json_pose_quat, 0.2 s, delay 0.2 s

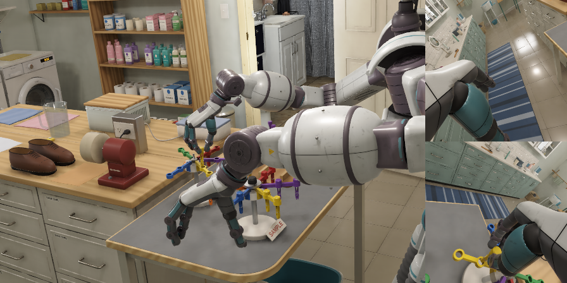R 728 -135 242, 8 -2 -100, 83 55 5, 10, tips 22 40 153, 34 70 154, 9 73 155. L 422 600 336, 0 0 -100, -100 0 0, 119, tips 21 14 152, 30 -130 154, 6 -130 154. Base. Camera 2 1582 952, 35 -87 -35, -94 -33 -9
{"right": {"position": [0.728, -0.135, 0.242], "rotation": [0.040, 0.474, 0.880, 0.009], "gripper": 0.010, "thumb": [0.022, 0.040, 0.153], "index": [0.034, 0.070, 0.154], "middle": [0.009, 0.073, 0.155]}, "left": {"position": [0.422, 0.600, 0.336], "rotation": [0.000, -0.707, 0.707, 0.000], "gripper": 0.119, "thumb": [0.021, 0.014, 0.152], "index": [0.030, -0.130, 0.154], "middle": [0.006, -0.130, 0.154]}, "base": [0.000, 0.000, 0.000]}

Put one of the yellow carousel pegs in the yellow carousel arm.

{"right": {"position": [0.728, -0.135, 0.194], "rotation": [0.042, 0.473, 0.880, 0.010], "gripper": 0.000, "thumb": [0.023, 0.054, 0.149], "index": [0.033, 0.064, 0.152], "middle": [0.009, 0.064, 0.151]}, "left": {"position": [0.423, 0.601, 0.335]}}
